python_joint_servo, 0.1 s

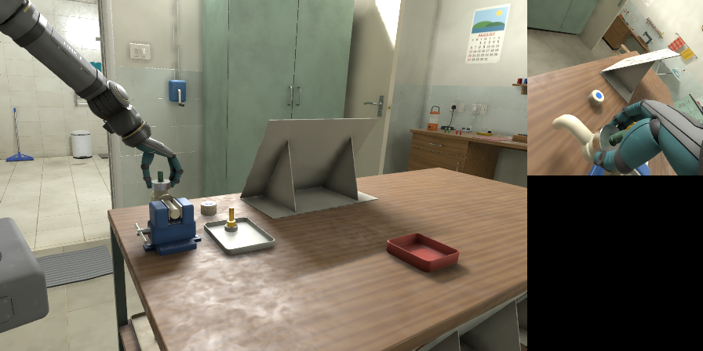R joints -70 6 -53 128 -38 20 63, 457 92 119, -1 0 -100, 98 -19 -1, 36, tips 14 14 105, 20 62 105, 6 63 105. Torso joints 469. Base. Camera 92 -649 350, 66 71 -25, 74 -68 4
arm.servo_j([-1.220, 0.106, -0.922, 2.231, -0.664, 0.348, 1.092])
arm.gripper.move(0.036)
arm.move_thumb(0.014, 0.014, 0.105)
arm.move_index(0.020, 0.062, 0.105)
arm.move_middle(0.006, 0.063, 0.105)
torso.move(0.469)
base.move(0.000, 0.000, 0.000)

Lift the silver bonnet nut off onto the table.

arm.servo_j([-0.922, 0.052, -0.719, 2.263, -0.122, 0.206, 0.216])
arm.gripper.move(0.021)
arm.move_thumb(0.014, 0.046, 0.095)
arm.move_index(0.018, 0.046, 0.101)
arm.move_middle(0.005, 0.048, 0.100)
